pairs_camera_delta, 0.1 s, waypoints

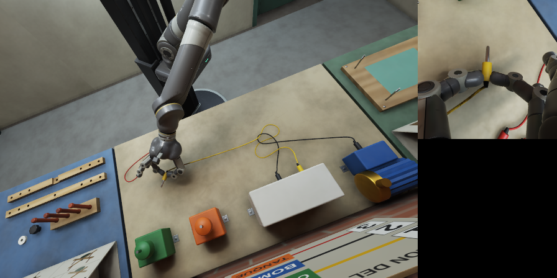R -173 143 744, -15 85 51, -96 -25 12, 8, tips 0 -18 158, 30 95 176, 0 14 160, -30 95 176. Base. Camera 761, -16 -39 -91

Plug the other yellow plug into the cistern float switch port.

position x=-17 y=+24 z=-9 rotation rx=-1.7 ry=-3.1 rz=-8.3 grip=-8 thumb thumb_x=+0 thumb_y=+11 thumb_z=-7 index index_x=+0 index_y=+0 index_z=+0 middle middle_x=+0 middle_y=-19 middle_z=-12 ring ring_x=+0 ring_y=-1 ring_z=+0 | base forward=+0 left=+0 turn_left=+0.0
